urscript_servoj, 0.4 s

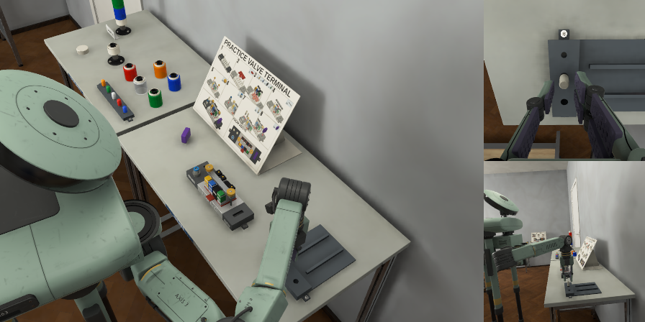R joints 82 101 -75 127 -72 95 -50, 576 -108 80, 0 0 -100, 99 11 0, 28. Torso joints 585. Base. Camera 152 -645 1115, 33 62 -71, 88 -47 1
servoj([1.4397, 1.7707, -1.3090, 2.2098, -1.2545, 1.6572, -0.8722])
rq_move(196)
set_torso([0.585])
set_base([0.000, 0.000, 0.0000])

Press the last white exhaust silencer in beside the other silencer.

servoj([1.4438, 1.7469, -1.3530, 2.2281, -1.2985, 1.6328, -0.8700])
rq_move(211)
